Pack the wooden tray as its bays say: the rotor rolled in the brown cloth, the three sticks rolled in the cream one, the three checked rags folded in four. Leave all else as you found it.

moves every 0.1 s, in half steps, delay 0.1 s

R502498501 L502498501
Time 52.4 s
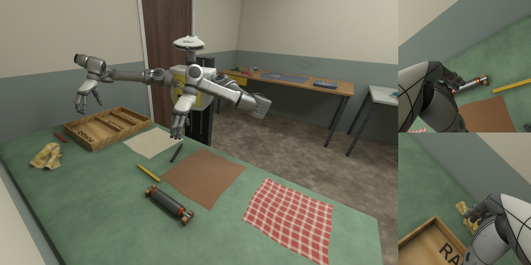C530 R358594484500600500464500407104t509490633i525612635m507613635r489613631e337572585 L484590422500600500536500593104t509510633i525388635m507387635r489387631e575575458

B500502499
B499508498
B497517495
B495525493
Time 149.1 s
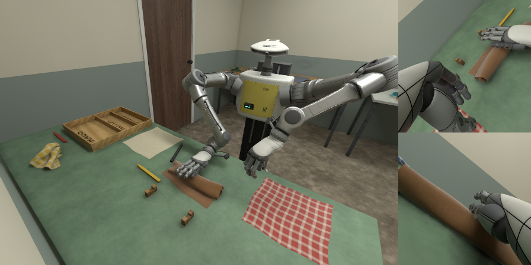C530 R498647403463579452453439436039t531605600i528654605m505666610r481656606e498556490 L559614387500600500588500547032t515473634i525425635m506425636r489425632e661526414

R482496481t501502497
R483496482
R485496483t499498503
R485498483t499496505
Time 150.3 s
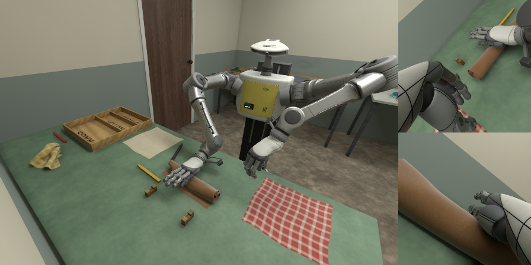C530 R488647389463579451453439437039t531605601i528654605m505666610r481656606e499560488 L559614387500600500588500547032t515473634i525425635m506425636r489425632e661526414

R483504482
R482506481
R483506482
R492504491
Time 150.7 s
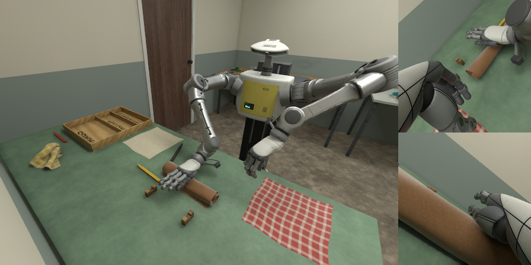C530 R485647385463579451453439436040t530604602i528654605m505666610r481656606e499562487 L559614387500600500588500547032t515473634i525425635m506425636r489425632e661526414

hold
hold
hold
hold
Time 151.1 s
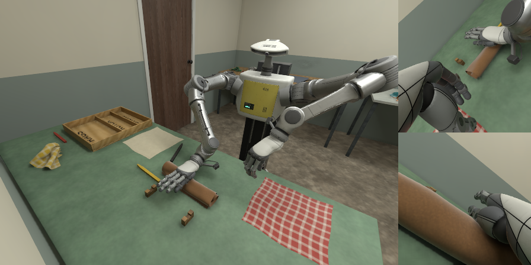C530 R484647383464579451453439436041t530603602i528654605m505666610r481656606e500563487 L559614387500600500588500547032t515473634i525425635m506425636r489425632e661526414

Rt500499501
R500496503
R499486504
R502476507t500501500
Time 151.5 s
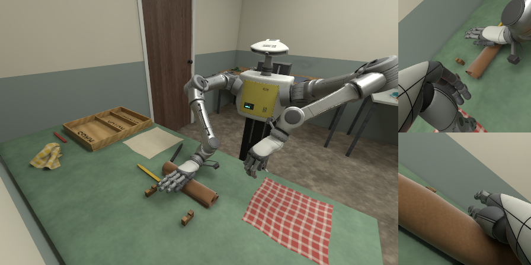C530 R484646383464579451453439436041t530603603i528654605m505666610r481656606e500562487 L559614387500600500588500547032t515473634i525425635m506425636r489425632e661526414

R505470509
R512470517t501502498
R520472530501500498500
R530480543e498466509
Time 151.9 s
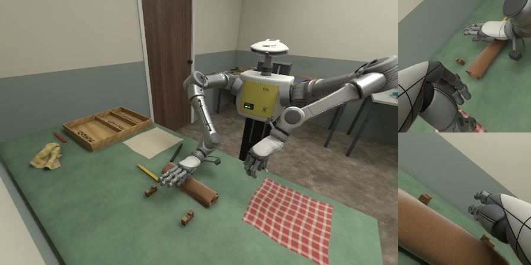C530 R486641386463579451453438437040t530604602i528654605m505666610r481656605e499558488 L559614387500600500588500547032t515473634i525425635m506425636r489425632e661526414

R540490553
R538504552503500500500
R526514538
R514520524
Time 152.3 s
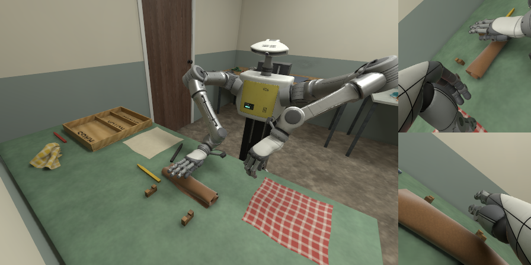C530 R493640396464579451453439436039t530605601i528654605m505666610r481656605e498551490 L559614387500600500588500547032t515473634i525425635m506425636r489425632e661526414

R507524513
R502524507
R500522503
R500518503
